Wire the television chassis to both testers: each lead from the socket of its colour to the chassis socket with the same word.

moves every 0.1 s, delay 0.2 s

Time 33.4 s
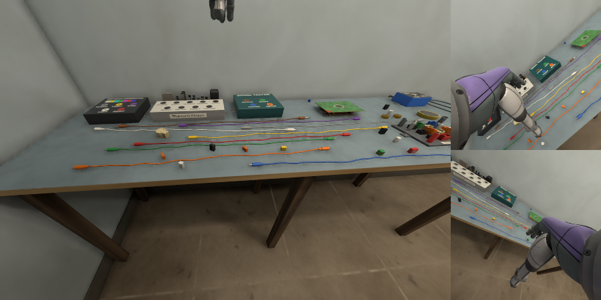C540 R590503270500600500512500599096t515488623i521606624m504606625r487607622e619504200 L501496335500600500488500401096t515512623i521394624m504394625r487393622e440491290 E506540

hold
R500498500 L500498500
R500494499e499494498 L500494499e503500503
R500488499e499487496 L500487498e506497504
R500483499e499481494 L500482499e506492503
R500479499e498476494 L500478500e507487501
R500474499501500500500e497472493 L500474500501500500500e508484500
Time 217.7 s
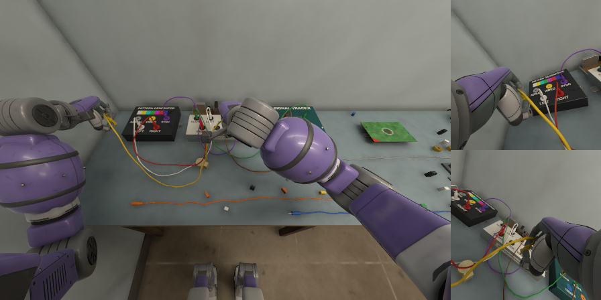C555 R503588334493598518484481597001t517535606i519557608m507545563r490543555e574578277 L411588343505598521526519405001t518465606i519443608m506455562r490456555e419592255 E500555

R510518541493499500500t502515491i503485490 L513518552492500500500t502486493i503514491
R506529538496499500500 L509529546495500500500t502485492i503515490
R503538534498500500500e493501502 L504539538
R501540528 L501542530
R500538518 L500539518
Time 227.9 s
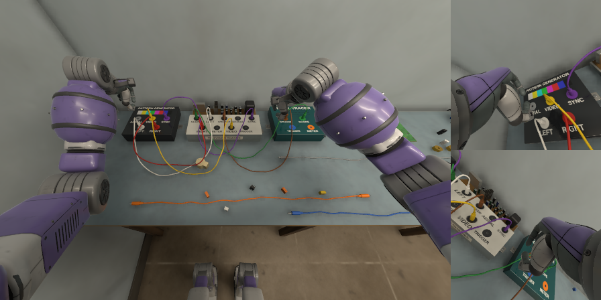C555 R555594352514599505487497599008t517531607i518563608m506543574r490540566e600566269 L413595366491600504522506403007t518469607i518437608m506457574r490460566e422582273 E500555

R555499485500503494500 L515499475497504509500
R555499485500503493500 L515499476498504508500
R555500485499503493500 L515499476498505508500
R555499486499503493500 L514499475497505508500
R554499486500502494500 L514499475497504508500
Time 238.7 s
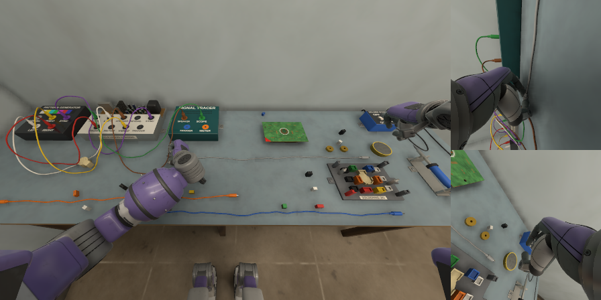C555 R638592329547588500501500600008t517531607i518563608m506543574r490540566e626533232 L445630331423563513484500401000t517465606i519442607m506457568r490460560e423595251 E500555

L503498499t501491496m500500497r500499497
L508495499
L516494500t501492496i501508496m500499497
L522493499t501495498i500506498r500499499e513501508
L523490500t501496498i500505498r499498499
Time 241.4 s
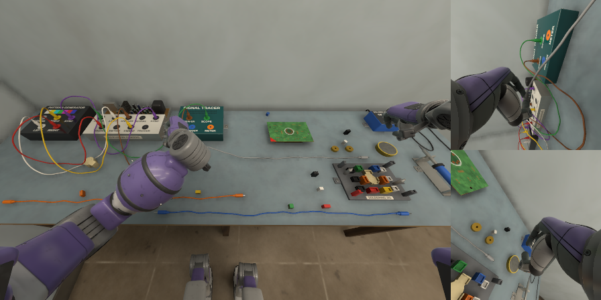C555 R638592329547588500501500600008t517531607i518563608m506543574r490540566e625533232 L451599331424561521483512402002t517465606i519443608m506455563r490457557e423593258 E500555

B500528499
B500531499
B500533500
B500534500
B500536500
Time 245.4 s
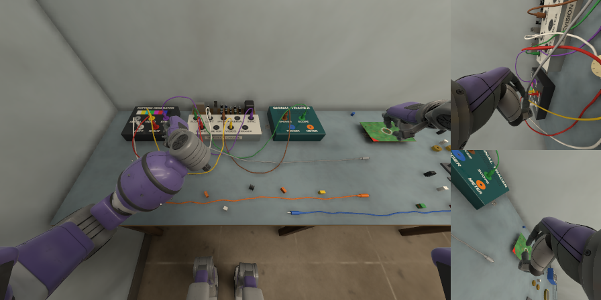C555 R638596328551586500500500600008t517531607i518563608m506543574r490540566e626535233 L451599331424561521483512402001t517465606i519443608m506455563r490457557e424593258 E500555

R506538497501498486500
R506538497500498486500
R506538498500498486500
R506537498500498486500
R505530498501499489500
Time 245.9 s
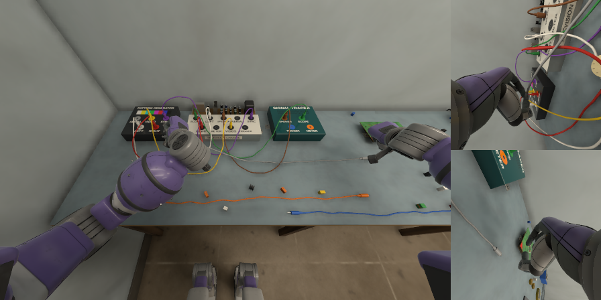C555 R642613327568573502497500600008t517531607i518563608m506543574r490540566e623549235 L451599331424561521483512402001t517465606i519443608m506455563r490457557e424593258 E500555

R503524498501499491500
R502513499
hold
hold
hold
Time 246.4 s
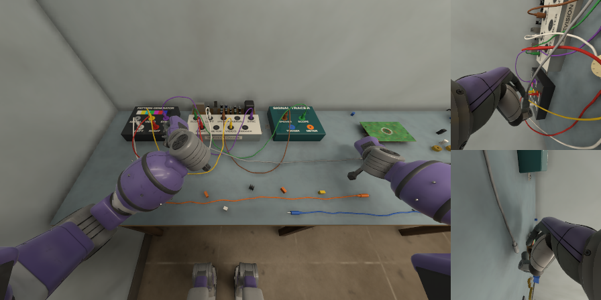C555 R644624327579562504495500600008t517531607i518563608m506543574r490540566e620558235 L451599331424561521483512402001t517465606i519443608m506455563r490457557e424593258 E500555

R500507501
R500515501499500499500
R500518501
R500514500
R500508500
hold
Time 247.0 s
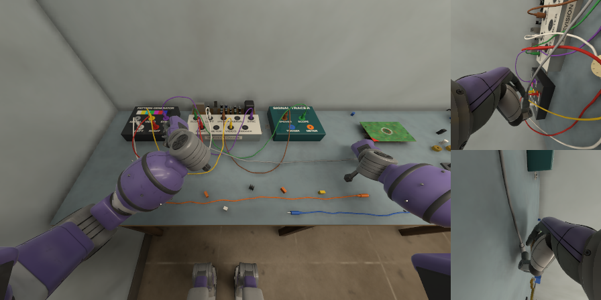C555 R644630327579561503495501600008t517531607i518563608m506543574r490540566e617562236 L451599331424561521483512402001t517465606i519443608m506455563r490457557e424593258 E500555

hold
hold
Rt501505500i501495500
hold
hold
Ri500495500
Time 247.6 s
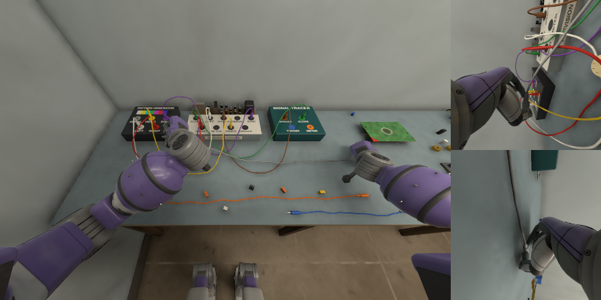C555 R644631327579561504495500600003t517535607i518560608m506543574r490540566e617563237 L451599331424561521483512402001t517465606i519443608m506455563r490457557e424593258 E500555

Rt500497500i500495500
Rt500498499i500498499
Rt501503497i501496497m500500498r500500498
Rt501508496i501493495m500500497r500500497
Rm500500497
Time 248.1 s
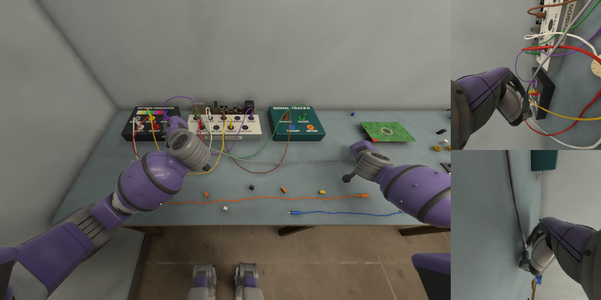C555 R644631327579561504495500600002t517534605i518558607m506543573r490540565e617563237 L451599331424561521483512402001t517465606i519443608m506455563r490457557e424593258 E500555

Rt501508497i502491496m500500497r500500497
Rm500500497r500500497
Rm500500497
R500500499t501508496m500500497r500501497
R500497499
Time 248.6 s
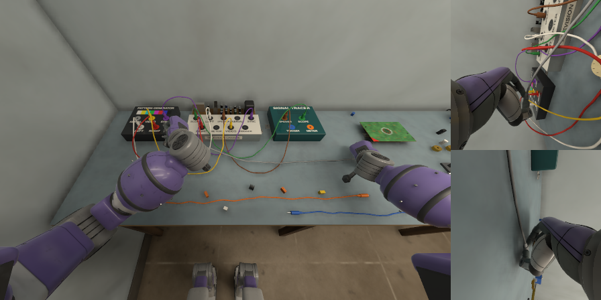C555 R644630327579561504495500600001t518535606i519558608m506543568r490540560e617563237 L451599331424561521483512402001t517465606i519443608m506455563r490457557e424593258 E500555

R500488499t501509496i501491495m500500497r500501497
R500476500t500506498i500493497m500500497
R499467499t500503499i500496498m500500497r500501498 L499500499
R496463497m500501498 L496501497
R491464492r500501499 L491503492
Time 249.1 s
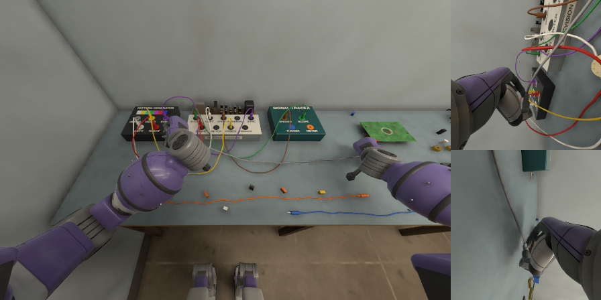C555 R644620327579561504495500600001t518535606i518557608m506544564r490542557e620557235 L451599331424561521483512402001t517465606i519443608m506455563r490457557e424593258 E500555

R485470486t500504498i501495498 L484506486
R480473482t500505497i501494497 L480508482
R479471482500500500500t500506497 L479508481
R484474486t500507497i501493496 L484506486
R492485493t501508496i502492495m500501499 L491503493
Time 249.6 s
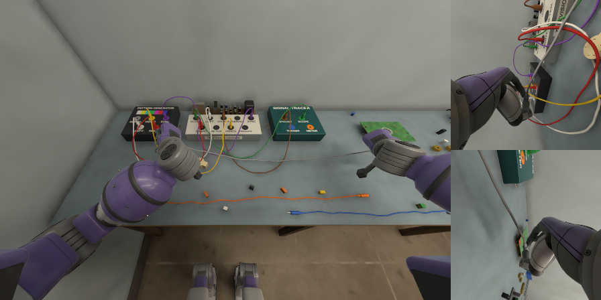C555 R636606320579561504495500600002t518535606i519557608m506544563r490543556e625542231 L444602324424561521483512402001t517465606i519443608m506455563r490457557e416592250 E500555

R498497498t501509496i502491495
Rt501506497i501494496
Rt500504499i500496498
hold
R499499500t500504498m500500501 L499500500
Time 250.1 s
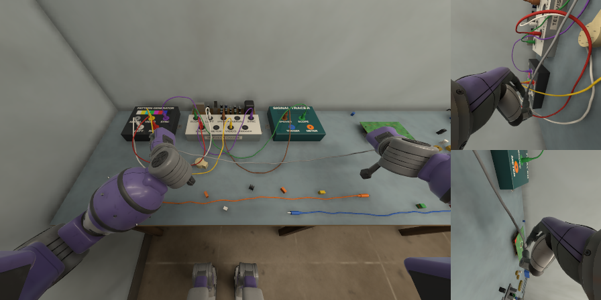C555 R634602318579561504495500600002t518535606i519557608m506545562r490543556e626539231 L441602322424561521483512402001t517465606i519443608m506455563r490457557e413592248 E500555

R490497504501502504500 L492497504498498497500
R478493510501506508500 L482493509496497493500
R465489515502509512500e493526515 L472489515493495488500
R456486519502511515500 L465487518492494485500
R453485520503512516500 L461485520492493484500t502495497e485484512
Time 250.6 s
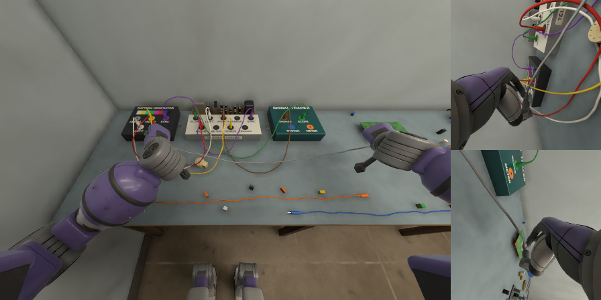C555 R626600322572569499502498600002t518535606i519557608m506545563r490543556e624545234 L435600325429569514488508401001t518465606i519443608m506455563r490457557e411589250 E500555

R451485521503512516500 L461485520492493484500t502494497i501505498
R451487520502511516500 L462486520492493484500t502493496i501506497r500500499
R451489520502509516500 L462489519494493484500t501492496i501507497
R451493520502506516500 L462492519496493484500t501494497i500504498m500500499
R450496519502504515500 L462496518498494485500t500495497
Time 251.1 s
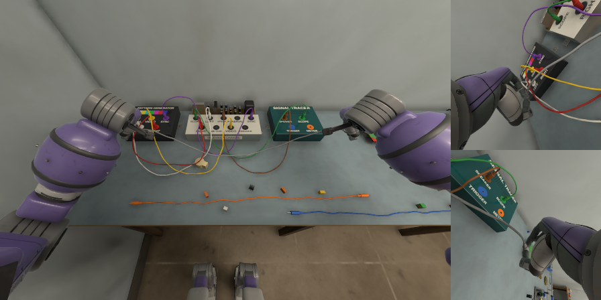C555 R600594332549587491523497597002t518535606i519557608m506545563r490543556e613563251 L416594335451587495501495400001t519465606i519443608m506455563r490457556e405582256 E500555

R450499519502501514500e474514527 L463499518500494486500
R449502518502499514500e475512524 L464502518502494487500m500500501
R450505518503496514500i501495497 L466504517504494487500
R450508518503495513500i501496497 L467507516505495487500t501494497i501505498
R451509518503494513500 L467509516506495488500t501493497i501506497
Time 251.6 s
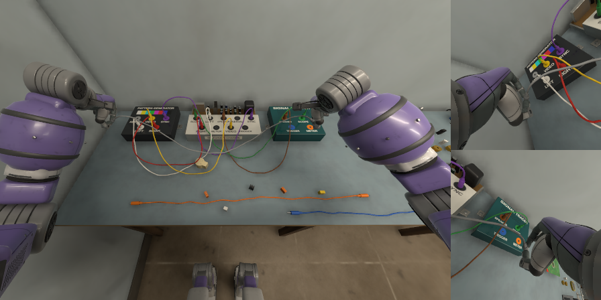C555 R573594342525597494524500597002t517535606i519557608m506545563r490543556e600571264 L399594344475596491511493401002t518466606i518443608m506455563r490457556e403578259 E500555

R452512517502494513500 L468512516506494488500t501492496i501507496m500500499
R459521514502495514500 L474521514506495487500t501491495
R465532512502496514500 L480532511506496487500t501490495i502508496
R478542507502498513500i501495498 L490542506504498488500
R488547503502499511500t501506498i501494497 L497548502503499490500
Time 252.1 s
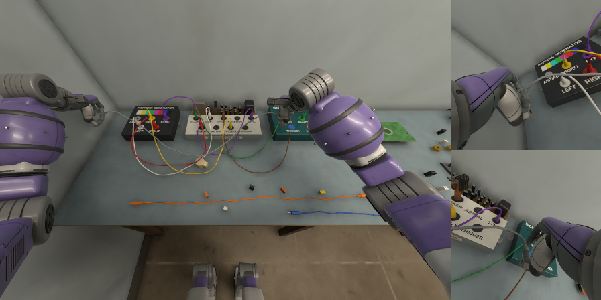C555 R549605351500600499514501599002t517535606i519557608m506545563r490543556e588578268 L385606353501600500519500402001t518465606i519443608m506455563r490457556e403578260 E500555

R494546500502500509500t501507497i501493496e499514482 L504546500502500492500i501509495
R493541499502500506500i501492496m500500499 L508541500502500495500
R491526500501500501500t501509496i501491495 L510525500501500500500t501491495i500508495
R487513500500500496500t501506497i501494497 L513513500499500504500t501494497i501505497
R488504500499500493500t500504498i501495498 L512504500499500507500t501496498i501504498
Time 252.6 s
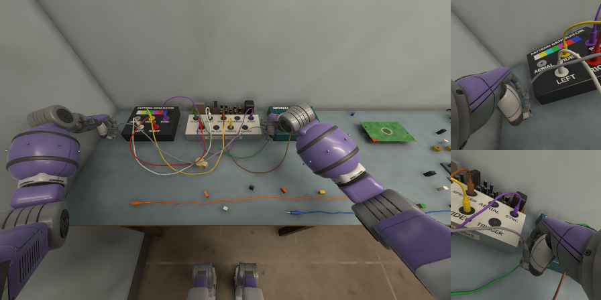C555 R544624351490599501514500599002t518535606i519557608m506545563r490543556e585585262 L387624353511599502519500402001t518465606i518443608m506455563r490457556e407583258 E500555

R491503499499500493500t500505498 L509502500499499507500
R494501500t501506498i501494497 L506502500499500505500t501495498m500500501
R496500500500500498500t501507497i501493496 Lt501494497i501505497
Rt502507497i501492496 Li501507497
Rt503508496i502491495 Lt501493496i501508496
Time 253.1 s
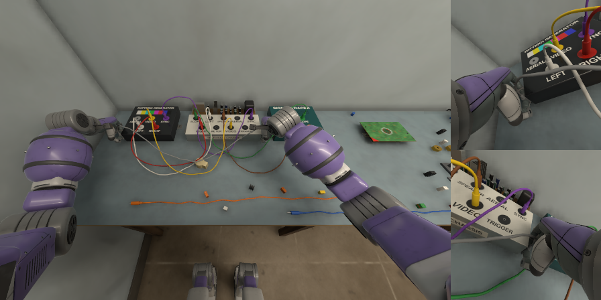C555 R541625352498600500515500599002t516535606i518557608m506545562r490543556e581586265 L390625353502600501519500402001t517465606i519442608m506455563r490457556e409585257 E500555

R498500499t503510495i502489494 L502500500t502491496i502509495
R504496494t503515492i503485491 L496497495t503486493i503513492
R511491488500499500500 L488491489t503485492i503515491
R512475485500498500500t503515492 L487475485500499500500m500500499
R507459486500498500500t503510495i502490494 L493459486501498500500t501490495i502510495
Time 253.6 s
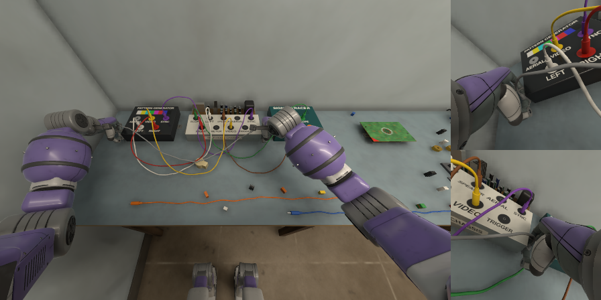C555 R543624349498600500514500599001t516535606i519557608m506545562r490543556e583586263 L388624351502600500519500402001t518464606i518443608m506455563r490457556e408585255 E500555

R501448488501497501500t502508496i501492495 L499449487t501493497i501508496
R498446487501497501500t502510495i501491494 L501447487500498499500t501491496i501509495
R492448485501496500500t502512494i501489493e508486511 L503448485501497499500t501489494i502511493
R485451481502495500500t502513493i502488493 L507451481503497499500t502488493i503512493
R474461476504493501500t502515492i503486492 L513461476505496499500t502486492i503514492
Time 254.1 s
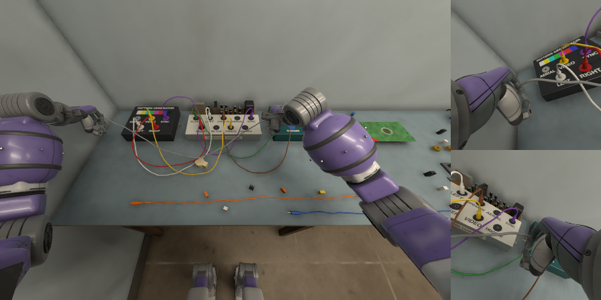C555 R543600342497600502509498600001t517535606i519557608m506545562r490543556e589581264 L387600344502600502523502403001t518465606i518443608m506455562r490457556e401581251 E500555

R465473473506492501500t502516491i503485491 L518474473507495498500t502485491i503515490
R456485476507490501500 L522486476508495498500
R452493485507490501500t502515491i503486491 L524494485508494498500
R459499508504491501500t502514493i502487492 L521500508504495498500
R471501532501493501500t502511495i502490494 L515502532500496499500t502486493i503514492e511500530
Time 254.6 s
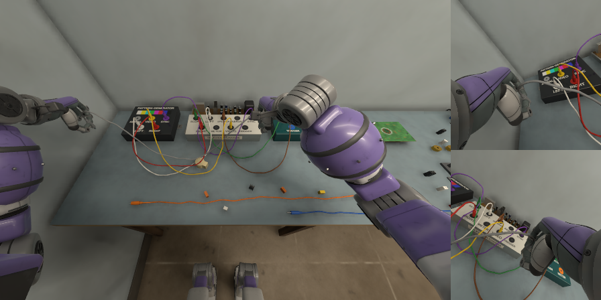C555 R525587332495599513494487599001t517535606i519557608m506545562r490543556e584582268 L396587333504599515531513406001t518464606i518443608m506455562r490457556e403586242 E500555

R483503550497496501500t502512494i501488493 L509503549497498499500e510490546
R491504556495497501500t502513492i500487491 L505504554495499499500t502489494i502511493
R497506556495498501500t503515491i501485490 L502506554495499500500t502488493i503512492
R499513554496498501500t503516491i501485490 L501513552496499500500t502486492i503514491
R500523547 L501523546498499500500t502485491i503515490
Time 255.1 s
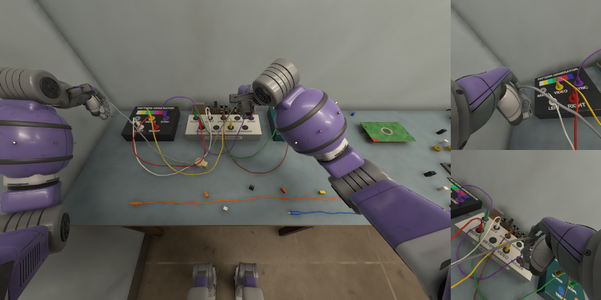C555 R516589353493599508486492599001t517535606i519557609m506545562r490543556e573577280 L401589354505599511536508407001t518465606i518443608m506455562r490457556e408581262 E500555

R500532540499500500500 L500532539499500500500
R501538532 L500539531
R501541527 L500541527
R501537518e492502501 L500537518
R501531509 L500530509
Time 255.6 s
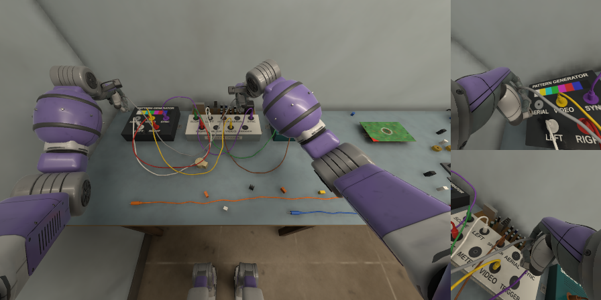C555 R516605373493600504485495599001t517535606i518557609m506545562r490543556e564574285 L401605373505600507536505407001t518465606i520443608m506455562r490457556e416576275 E500555

R502518503 L500519502
R501507500t502515491i503486491 L500508500t501488493i501512492
Rt502510494i502490494r500501499 Lt501493496i500508495
Rt502507496i502493496 Lt501493497
hold
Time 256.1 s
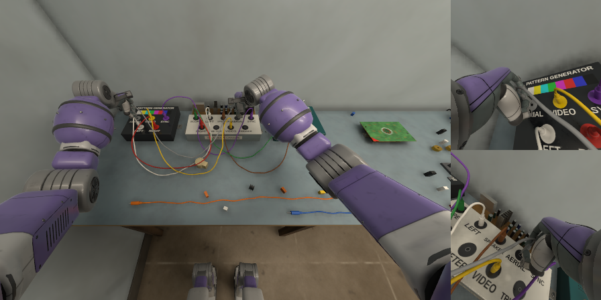C555 R516613375493600505486494599001t517535606i518557608m506545562r490543556e562575285 L401613376505600508536506407001t517465606i521443608m506455562r490457556e418577276 E500555

Lt502493497i501507496
Rt501508496
R500501500501500500500t501512494i501489494r500499501 L500501499t502489494i502511494
R500503500503500499500t501513493i501488493 L500502499t502488494i502512493
R500505500503500499500t502513493 L500504500t502487493
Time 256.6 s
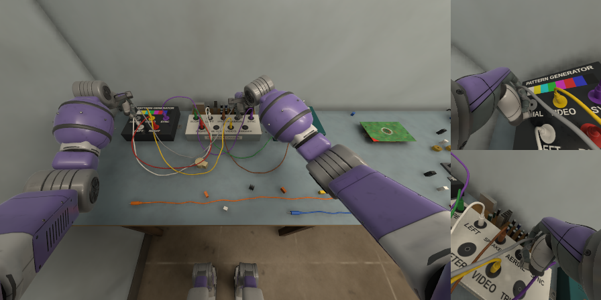C555 R516613375493600506486493599001t517535606i519557608m506545562r490543556e562575285 L401613375505600508536506407001t518465606i518443608m506455562r490457556e418577275 E500555

R500507500i502487492 L500506500
R501506500 L501506500501500500500
hold
R500501500 Li500513492
Lt502484492i500515490
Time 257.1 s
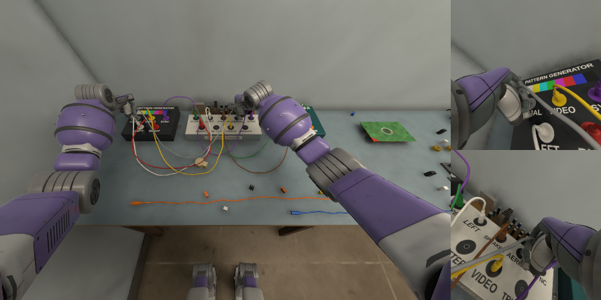C555 R516615375494599508486491599001t517535606i518557608m506545562r490543556e563576284 L402615376505599509536507407001t518465606i521443608m506455562r490457556e418578275 E500555

Lt503482490i502518488
Lt503479487i504519486
R500501500 Lt503476485i505522484
R500503500 L500504499t504474482i506523481
R501505499 L500506499
